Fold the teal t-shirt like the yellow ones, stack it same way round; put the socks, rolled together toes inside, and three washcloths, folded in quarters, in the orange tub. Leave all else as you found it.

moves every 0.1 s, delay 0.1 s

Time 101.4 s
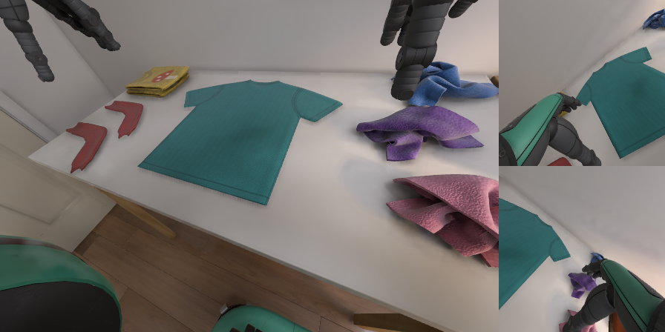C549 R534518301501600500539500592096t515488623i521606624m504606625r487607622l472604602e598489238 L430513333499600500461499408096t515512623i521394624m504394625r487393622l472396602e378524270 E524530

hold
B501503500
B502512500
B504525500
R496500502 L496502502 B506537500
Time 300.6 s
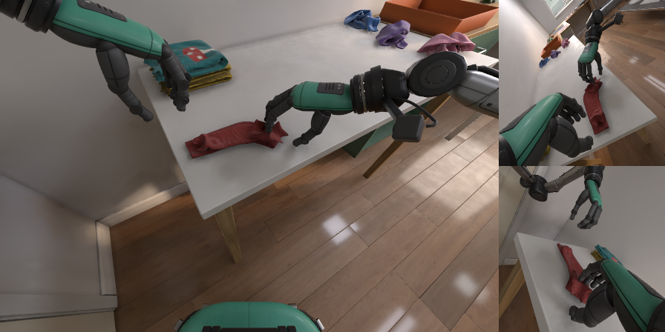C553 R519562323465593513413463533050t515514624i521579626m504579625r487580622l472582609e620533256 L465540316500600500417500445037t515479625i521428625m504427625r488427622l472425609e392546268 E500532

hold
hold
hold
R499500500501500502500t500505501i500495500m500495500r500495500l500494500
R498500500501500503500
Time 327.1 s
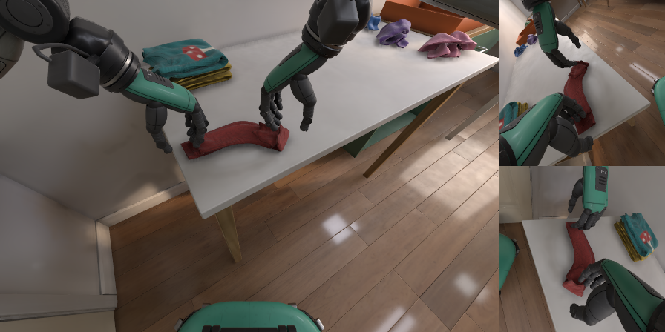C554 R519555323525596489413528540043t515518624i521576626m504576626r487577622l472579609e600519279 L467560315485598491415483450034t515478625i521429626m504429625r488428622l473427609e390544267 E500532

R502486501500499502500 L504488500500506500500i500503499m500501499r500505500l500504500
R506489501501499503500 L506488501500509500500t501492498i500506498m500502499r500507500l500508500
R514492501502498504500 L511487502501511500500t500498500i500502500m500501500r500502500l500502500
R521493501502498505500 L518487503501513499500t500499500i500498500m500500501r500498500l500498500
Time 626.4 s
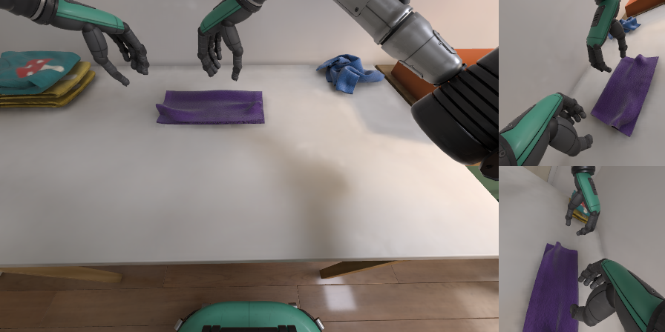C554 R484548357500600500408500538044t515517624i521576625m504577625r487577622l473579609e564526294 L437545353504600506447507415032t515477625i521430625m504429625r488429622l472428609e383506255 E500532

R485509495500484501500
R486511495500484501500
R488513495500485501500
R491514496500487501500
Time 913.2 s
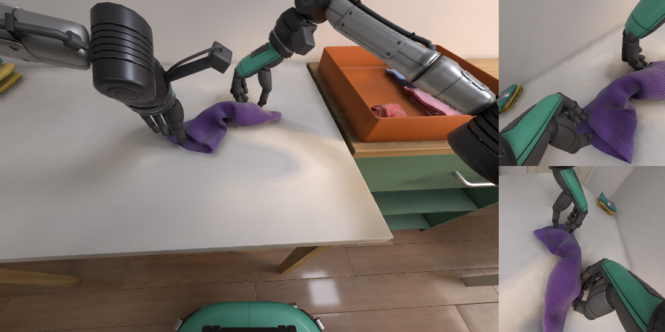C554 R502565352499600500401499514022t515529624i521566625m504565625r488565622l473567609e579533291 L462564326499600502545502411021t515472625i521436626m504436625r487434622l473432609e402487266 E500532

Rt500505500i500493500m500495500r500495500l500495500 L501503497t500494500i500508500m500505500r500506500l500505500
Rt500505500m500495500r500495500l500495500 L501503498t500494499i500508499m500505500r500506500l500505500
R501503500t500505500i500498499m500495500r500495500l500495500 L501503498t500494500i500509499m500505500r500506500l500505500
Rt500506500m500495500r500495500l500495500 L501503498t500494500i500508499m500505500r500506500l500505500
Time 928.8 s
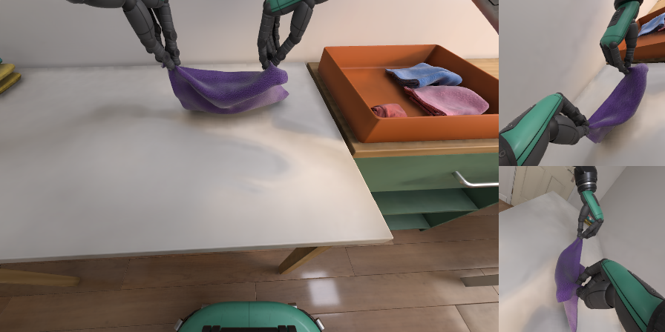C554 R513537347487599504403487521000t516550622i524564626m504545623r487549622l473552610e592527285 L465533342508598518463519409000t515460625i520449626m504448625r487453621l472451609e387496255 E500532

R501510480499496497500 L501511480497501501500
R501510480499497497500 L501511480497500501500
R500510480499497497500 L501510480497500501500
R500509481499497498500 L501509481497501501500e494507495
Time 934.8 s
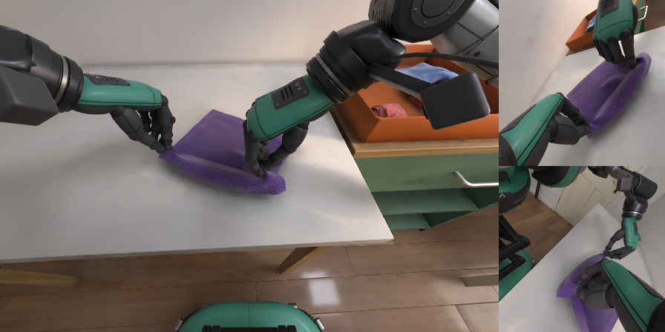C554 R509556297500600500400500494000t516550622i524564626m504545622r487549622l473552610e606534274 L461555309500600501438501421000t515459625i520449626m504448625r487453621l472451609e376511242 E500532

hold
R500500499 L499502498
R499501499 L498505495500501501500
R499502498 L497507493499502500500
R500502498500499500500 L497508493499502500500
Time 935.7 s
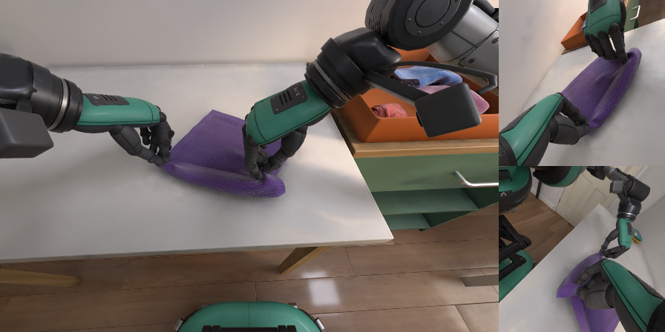C554 R508557297500600500400500493000t516550622i524564626m504545622r487549622l473552610e606535274 L460560306500600500436500423000t515459625i520449626m504447625r487453621l472451609e375515239 E500532

hold
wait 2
Rt503524486r500501500 Lt505465481
R500498500t501510494i497486495m500505501r499507500l499506501 L500499499t503478489i500509496m500502497r500493501l498493501
Rt500486501i497501498m499518503r499518500l499513501 L499498499t501503498i501492500m500489500r499484501l498484501
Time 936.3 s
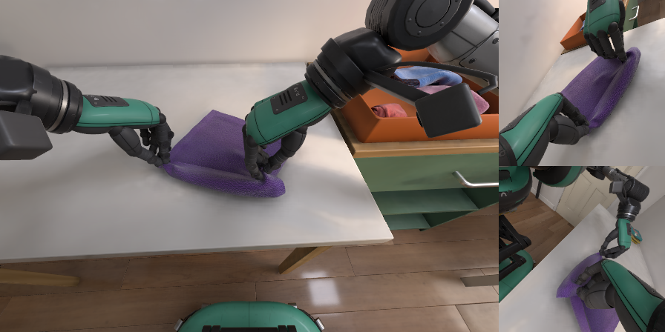C554 R508557297500600500400500493000t516550622i523564626m504545622r487550622l472552610e606535274 L460560306500600500435500424000t515459625i520449626m504447625r487453621l472451609e375515238 E500532

R500498499t499471503i498509499m499529505r500522500l500522500 L499498499t500519500i500486499m500483500r500478501l500478500
R500498499t500469503i498511499m500526503r501515500l501518499 L500498499t500522501i499482500m500482501r500485500
R500497500t499475502i499511500m501520500r501510499 L500498499t500519501i499483499r501491499
Rt500491500m501511498l500505499 Lt500507500i500491500m500496500r501494499l501495499
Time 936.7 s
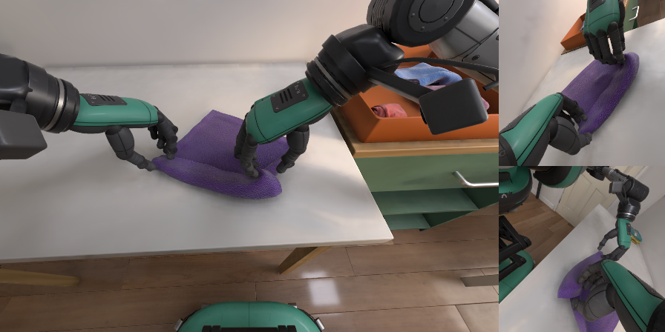C554 R508556296500600500400500493028t515527624i521572625m504569626r487570622l472571610e606535274 L459560305500600500435500424024t515473624i521436626m504432625r487433622l471430610e374516238 E500532

R500498500t500498500i500503500m500508499r500503500 L499499499t500501500
R500498500t500502500 L499498499t500499500i500501500
R500498499i500499500m500501500l500501500 Lt500499500i500501500
R500498499i500497500m500496500 L500498499
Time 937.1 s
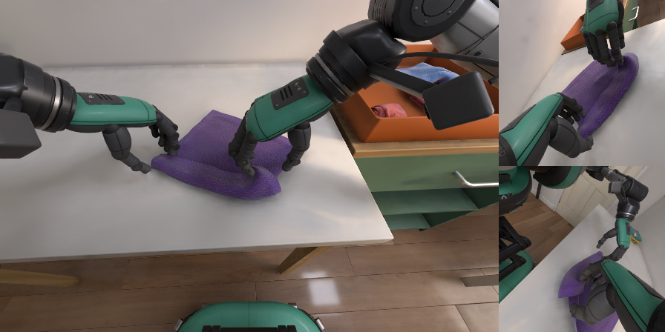C554 R508555297500600500400500493046t515519624i521578625m504581625r488575622l472576609e606534274 L459559305500600500435500424037t515479625i521427625m504427625r488427621l472425609e374516237 E500532

R500498500m500494501
R500498500i500497500
hold
hold
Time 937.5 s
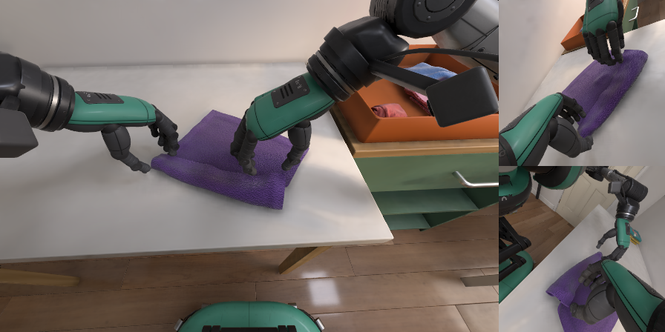C554 R508555296500600500400500493041t515519624i521575625m504576625r488575622l472577609e606534274 L459559305500600500435500424037t515479625i521428625m504427625r488427621l472425609e374516237 E500532

Rm500499500
R500498500 L499498500
R502491502500502500500 L500491501500501500500
R503483503500505500500 L501482502500502500500
R505478504499506500500 L501477504500502500500
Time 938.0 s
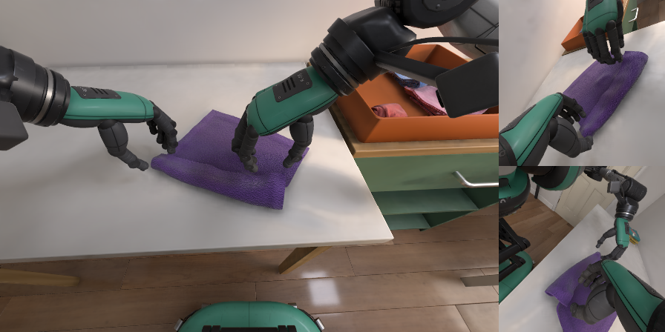C554 R509552297500600500400500495040t515519624i521574625m504574625r488575622l472577609e606534274 L459556305500600500435500424037t515479625i521428625m504427625r488427621l472425609e374515237 E500532

R506478505499507500500 L501476505500502500500
R506482507500508501500 L502482506500503500500
R507487508500510501500 L502487508501503499500
R509491509500513500500 L502493509501503499500
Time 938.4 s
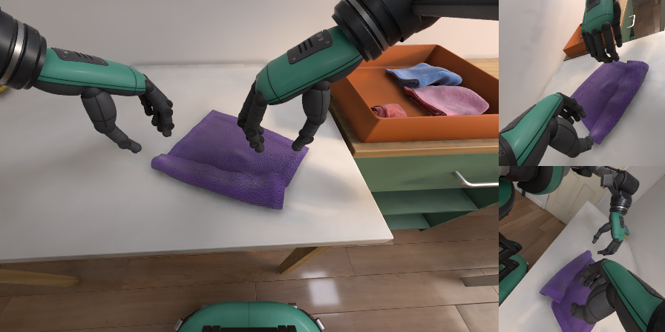C554 R511544300499600499400499507040t515519624i521574625m504574625r488575622l472577609e607530274 L460548308500600500432500427037t515479625i521428625m504427625r488427621l472425609e376511239 E500532

R510494510501515500500e510492490 L503496510
R511496510501516500500 L503497512500502500500e504496511
R512496510501516501500 L503497513500503499500e504498511
R512497511500516501500 L504498514501503499500e505495510
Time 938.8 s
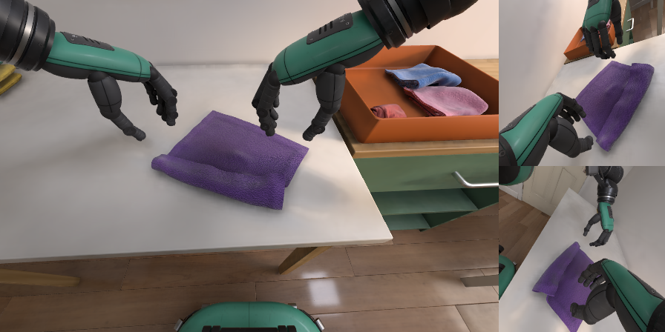C554 R516542304499600500404499529040t515519624i521574625m504574625r488575622l472577609e610528270 L461546313501600500429501430037t515479625i521428625m504427625r488427621l472425609e377509243 E500532

R512497512500517500500 L504498515501502500500
R513497512501516500500 L504498515501502500500
R513497512501515500500 L505498516501502499500
R513498512500515501500 L505498517501502499500
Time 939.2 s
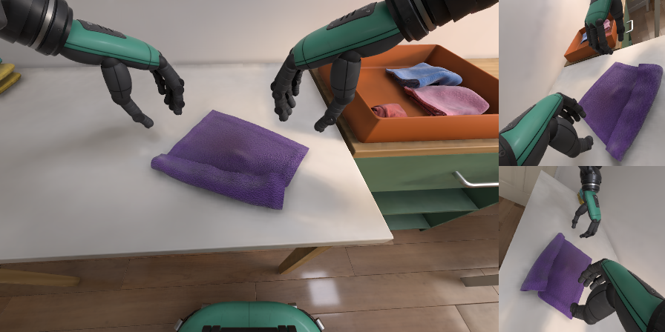C554 R520541309498600501413498548040t515519624i521574625m504574625r488575622l472577609e613526266 L462545318501600501427501432037t515479625i521428625m504427625r488427621l472425609e380506247 E500532

R513499512500515501500 L505499517501502499500
R513499511501513500500 L505500516501502500500
R512499510501512500500 L505500515500502500500
R510499509500510500500 L504499513
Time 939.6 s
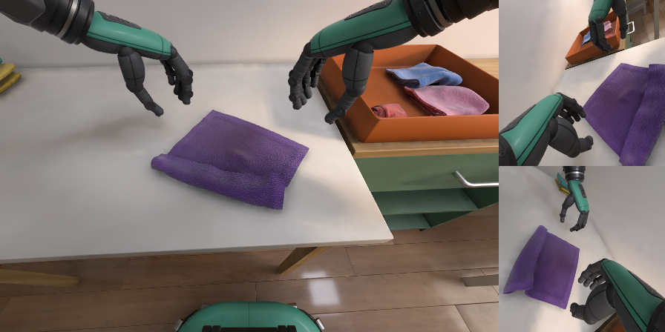C554 R527540314497600502426497568040t515519624i521574625m504574625r488575622l472577609e616525263 L465545326502600502424503435037t515479625i521428625m504427625r488427621l472425609e383503253 E500532

R509500508500508500500 L503499511501501499500
R505500504500505500500 L502499507
hold
hold
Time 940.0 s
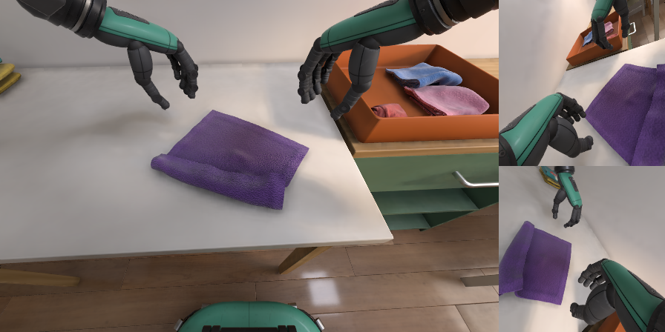C554 R530540317497600502434497575040t515519624i521574625m504574625r488575622l472577609e617525262 L467545330503600502423504436037t515479625i521428625m504427625r488427621l472425609e385502256 E500532

R500499500
Rt500503500i500498500m500497500r500497500l500497500 L500500500t500498500i500502500m500502500r500501500l500501500
R498500499500504500500t500504500i500499500m500499500l500496500 L502500502t500495499m500501500
R497502499500508500500t501512498i500494499m500497499l500497500 L505501505t500498500i500501500m500501500
R496504499500510499500t500501500i501500500m500499500 L507502506500501501500
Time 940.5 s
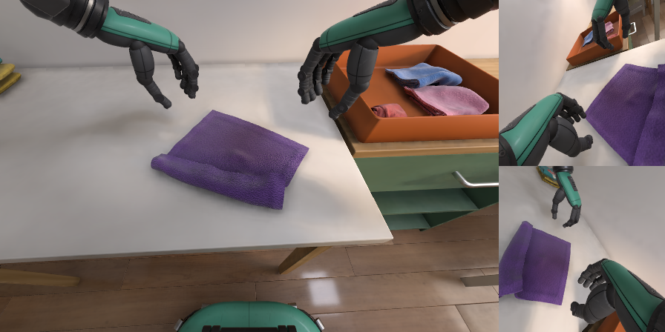C554 R529540317497600502437497577035t515522624i521573625m504573625r488572622l472574609e616525262 L467545331503600502423504436032t515476624i521429625m504429625r488428621l472426609e386501257 E500532

R496505498500512499500t500508498i500496499m500496499 L508503507
R496507498500514499500t499496501i500501501m500499501e497495504 L509504508t500501500
R496508498501515500500 L509505508500500500500
R495509498501515500500m500501500 L509507508
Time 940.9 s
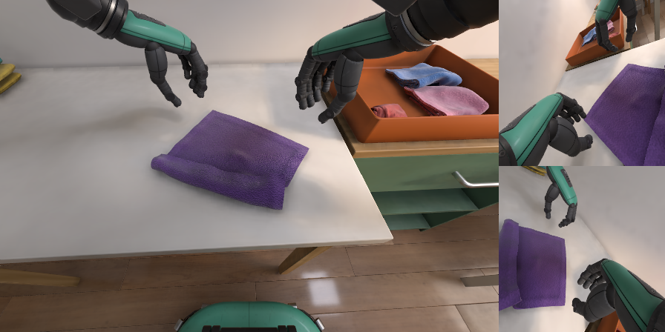C554 R527543317498600502452497588028t515527624i521570625m504570625r488572622l472574609e615524264 L471547334502600502423503437033t515477624i521429625m504429625r488428621l472426609e389500260 E500532

R495511498500516499500 L508509508499501500500
R496512498500517499500 L508510508
R496513499500517499500 L508510507500500501500
R495514498500516499500 L507510506
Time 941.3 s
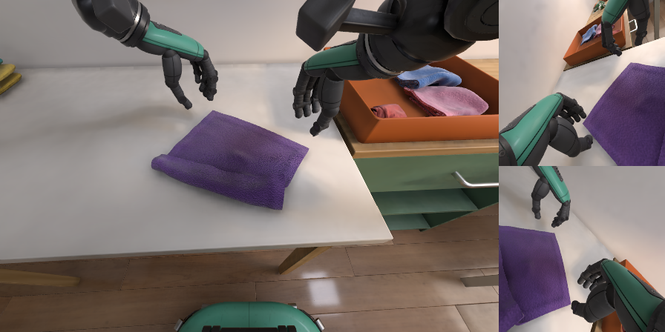C554 R526548316499600503475497597032t515523624i521571626m504571625r488572622l472574609e612524268 L474551338502600501422502437033t515477624i521429625m504429625r488428621l472426609e392500265 E500532

R496514498500516499500 L506511506
R497515499500516500500 L505513505
R497517499500515500500 L505514504
R497517499500514500500 L505514504
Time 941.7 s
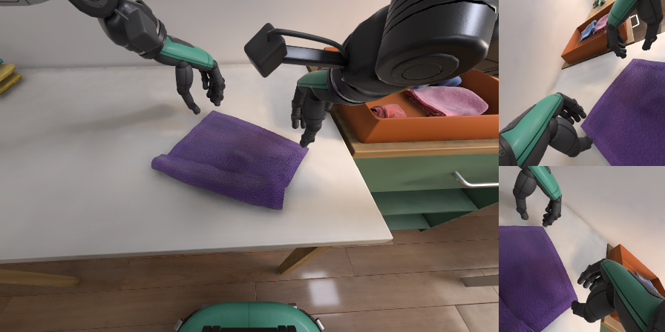C554 R524555315500600502499498600032t515523624i521571626m504571625r488572622l472574609e607525273 L477556340501600501422501437033t515477624i521429625m504429625r488428621l472426609e395500268 E500532

R497516499500513500500e490502510 L504514503
R498515499500511499500 L503513502
R499512499501509499500 L501511502
R499506499 L501505501
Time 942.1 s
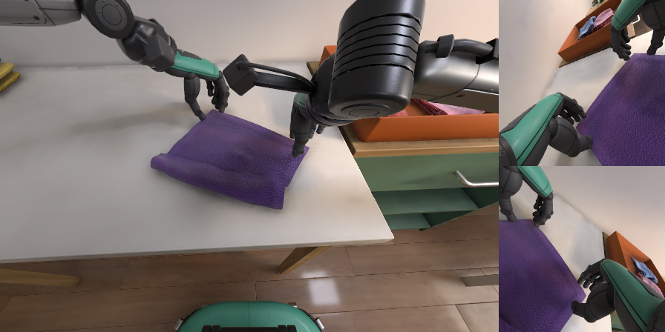C554 R523561315501600502517498599032t515523624i521571626m504571625r488572622l472574609e603526277 L479562341501600501422501437033t515477624i521429625m504429625r488428621l472426609e397501270 E500532

R499502499500501500500
hold
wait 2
R501501500 L500501500
R501502500 L500502500
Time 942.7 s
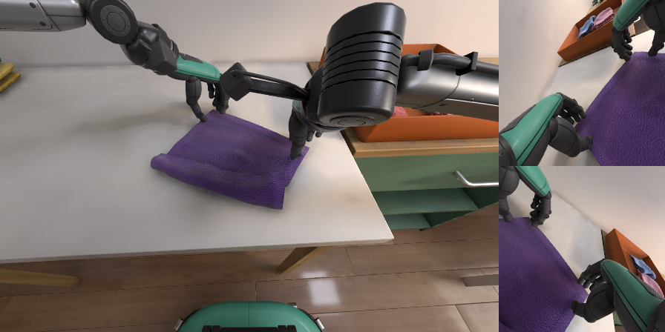C554 R523562315501600502519497598032t515523624i521571626m504571625r488572622l472574609e602527278 L479563342501600501422501437033t515477624i521429625m504429625r488428621l472426609e397501271 E500532

R500502500 L500503499
R500502500 L500503499
R500502500 L500502500
R500503499 L500502500
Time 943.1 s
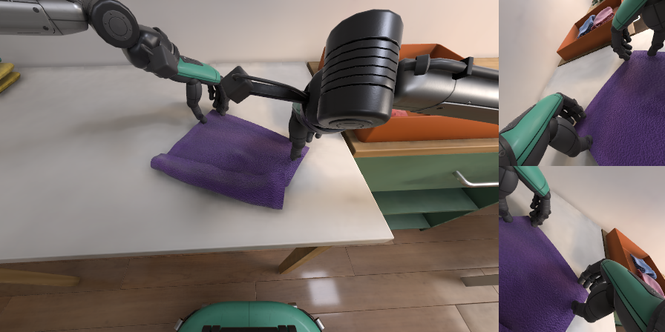C554 R523563315501600502519498598032t515523624i521571626m504571625r488572622l472574609e602527278 L479564342501600501422501437033t515477624i521429625m504429625r488428621l472426609e397502271 E500532

R500503499 L500503500
R500503500 L500503500
R500503500 L500503500
R500503500t501499500 L500504500
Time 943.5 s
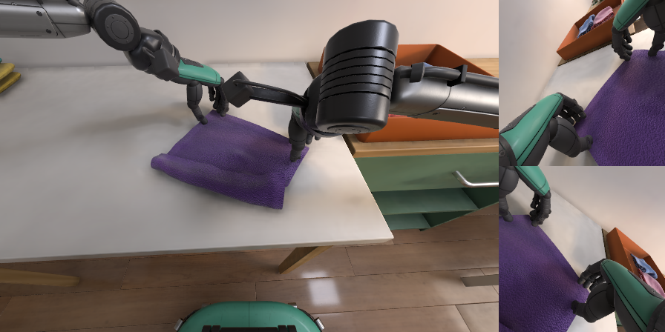C554 R523564315501600503519497598032t515524624i521571626m504571625r488572622l472574609e602528278 L479564342501600501422502437033t515477624i521429625m504429625r488428621l472426609e397502271 E500532

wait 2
Rt501504500i500494499m500496500r500495500l500495500 L499503499t500495500i500505500m500504500r500504500l500506500
R499503499 L498503499
R499503497i500494500m500496500r500495500l500495500 L498503498i500505500m500504500r500504500
R499503497t501504500i500496500m500496500r500495500l500495500 L498503498t500496500i500505500m500504500r500504500l500505500
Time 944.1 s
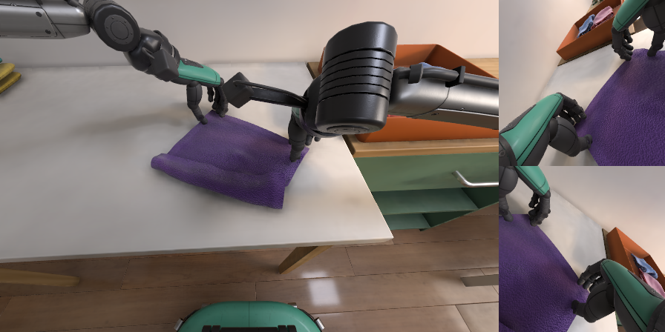C554 R523565315501600502519497598028t514525624i521567625m504568625r488568622l472570609e602528278 L478564342501600501422502437029t515475624i521432625m504431625r488431621l472431609e397502271 E500532

R500502497t501504500i500496500m500496500r500495500l500495500 L497503499t501496500i500505500m500504500r500504500l500505500
R500503497i500495500m500496500r500494500l500495500 L497503499t501496500i500506500m500504500r500504500l500505500
R500503497t501503500i500495500m500496500r500494500l500494500 L497504498t501496500i500507499m500505500r500504500l501505500
R499502497t501503500i500495500m500496500r500494500l500495500 L497504498t500496500i500507499m500505500r500504500l501505500
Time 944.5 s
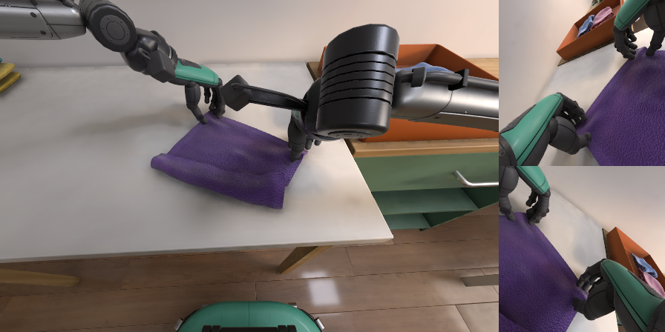C554 R522565313501600503519497598019t514530624i521563625m504564625r488562622l472564609e602528278 L478564341501600502422502437021t515472624i521436626m504436625r488436621l472436609e396502271 E500532

Rt500503500i500494499m500495500r500494500l500494500 L497503498t501496500i500507499m500505500r500504500l500505500
R500503499t501503500i500493499m500495500r500494500l500494500 Lt501496500m500505500r500504500l500504500
Rt501503500m500495500r500494500l500494500 Lt501496500i500505500m500505500r500504500l500504500
Rt501504501i500494500m500495500r500494500l500494500 Lt501495500i500506500m500506500r500504500l500505500
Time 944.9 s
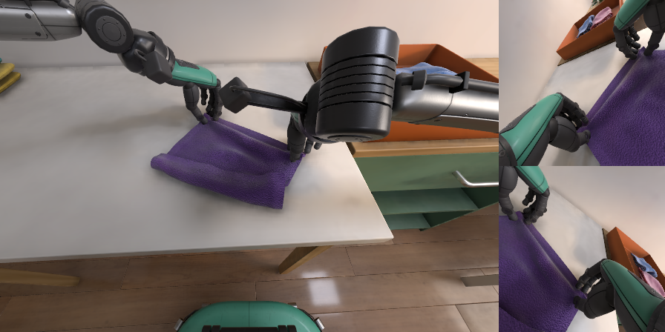C554 R522565313500600503519497598011t514533624i521559626m504559625r488555622l472557609e602528278 L477564340501600502422502437011t514467624i521442626m504440626r488440621l472442609e395502270 E500532

Ri499497500m500495500r500494500l500494500 Lt500495500i500506500m500506500r500504500l500505500
Rt501506500i499498499m500495500 L499504501t500494500i499508499m500506500r500504500l500505500
Rt501508499m500494499 Lt500494500i499508498m500507499r500504500l500505500
Rt501504499m500494499 Lt500493500i499508498m500507499r500504500
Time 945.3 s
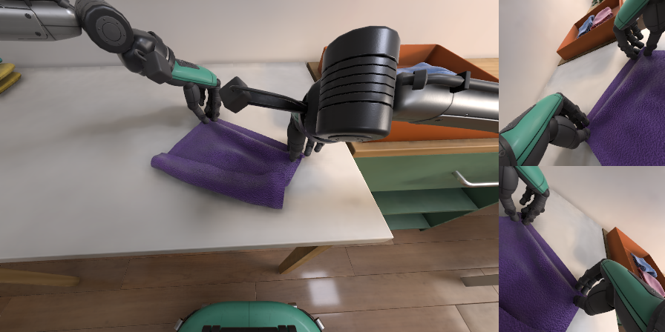C554 R522565313500600503519497598008t514533625i521558627m504555626r487548622l472551610e602528279 L477564340501600502422502437005t515465625i522445627m504445626r488445621l472447609e395502270 E500532

R501503500m500494499 L498504500t500491497i499507498m501505498r500507500
Rt501511497i500495499m500497499r500501500l501501500 Lt502477491i499513495m501509496
Rt503524491i499488496m500494496 Lt504465483i498517492m501512494
Rt505536483i499483492m501491494 Lt504463481i498519491m501514493
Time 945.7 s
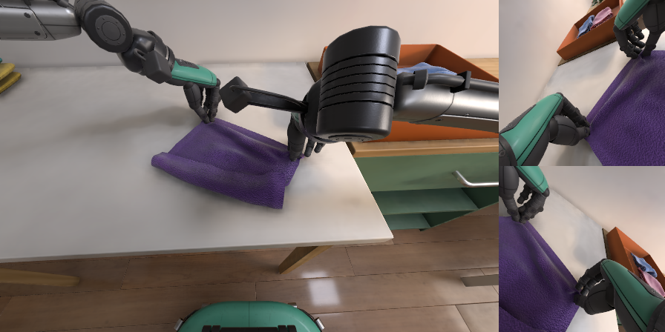C554 R522565313500600503519497598003t515535625i521557625m504551626r487547622l472549609e602528278 L477564340501600502422502437000t516461625i521453625m504447627r488452622l472451609e395502270 E500532

Rt505537481i499481491m501489494
Ri499482492 Lt506469483i497520490
hold
hold
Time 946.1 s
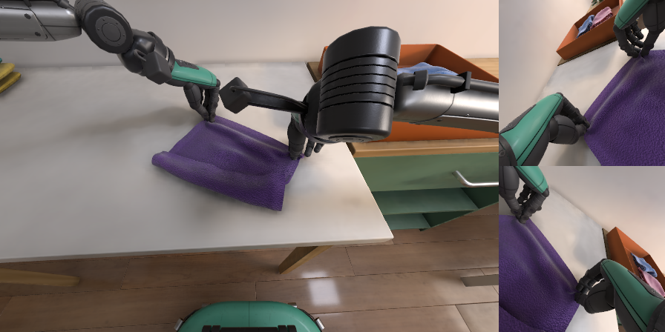C554 R522565313501600503519497598000t514539624i518555625m504553626r487548622l473550609e602528278 L477564340501600502422502437000t512454623i521452625m503454624r488453621l472451609e395502270 E500532

R500496501 L500497501
R500490502 L500491500
R499485502500499500500 L499485500500499499500
R499482502 L499482499
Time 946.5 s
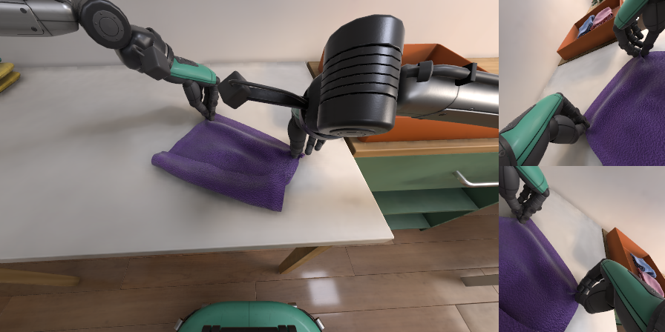C554 R522563313501600502519498598000t513539624i517555625m504553626r487548622l473550609e601528278 L477563340501600501422501437000t513453623i521452625m503453625r488453621l472451609e395501269 E500532

R499480502500499500500e499489500 L499480499500498499500
R499479503500498500500e500483499 L498479499500498499500
R498478503501497500500e501479498 L497478499501497499500t502505502i499500500m501497501r500498500l500499500
R498478503501495500500e501485498 L497479498501495499500i500498501m501496501r500496500l500496500
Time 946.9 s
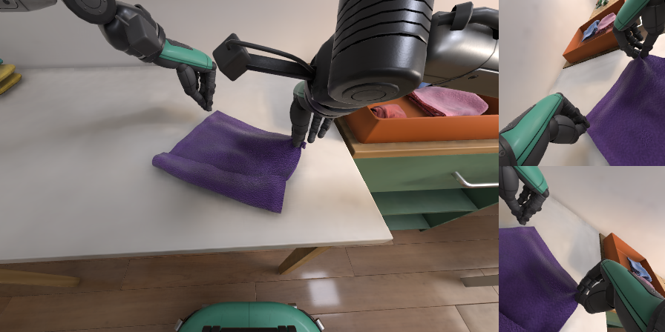C554 R522555314501600503517497599000t513539624i517555625m504553626r487548622l473550609e601523279 L476555340503600502424503435000t513453623i521452625m503453625r488453621l472451609e394500267 E500532

R498476504501494500500e503488497 L496477495501494499500t502502501i500500499m501497500
R498476503501493500500 L494476492501493499500t502493498i499506498m501500499
R497475503502492500500 L492475491501493499500t503489496i499507497m501502498
R497475503502492501500 L490476489501493499500t502493497i500503498m500501499
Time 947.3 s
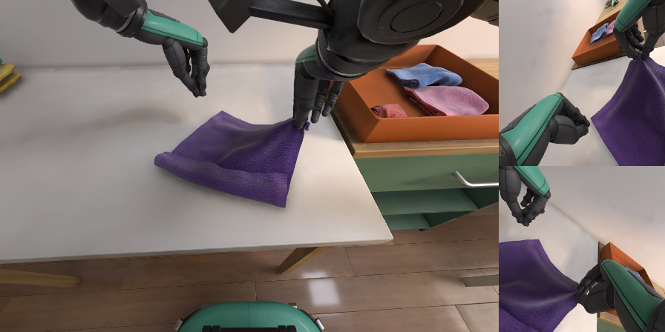C554 R521546316501600504510496599000t513539624i517555625m504553626r487548622l473550609e601517278 L475546339504600503429505430000t514457624i521450626m504450625r488450621l472448609e392496263 E500532

R497475504502493501500 L490475489501492499500t501498499i500501499m500501500
R497475504502492500500 L490475488501492499500t501499499m500501500
R496475503502492500500 L491475488501492499500m500501500
R496475502502492500500 L491475489501492499500
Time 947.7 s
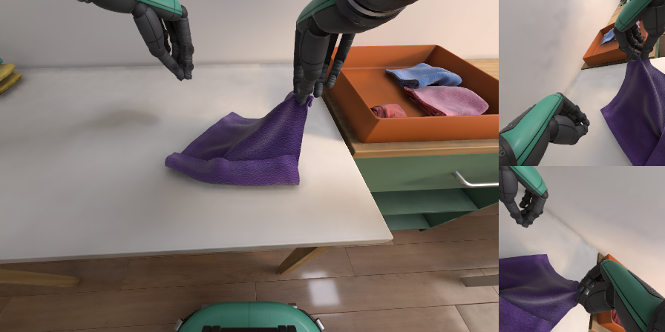C554 R520534318500600507497493600000t513539624i517555625m504553626r487548622l473550609e601514277 L470534334505600506439508421000t514456624i522448625m504450625r488450621l472448609e389494256 E500532

R495476502502492501500 L491475489502493499500
R494476502502492501500e499492499 L492476488502493499500
R494477502503492501500e497490499 L492476488502492499500e495500489
R494477502503493501500 L492477488501493499500e496500490
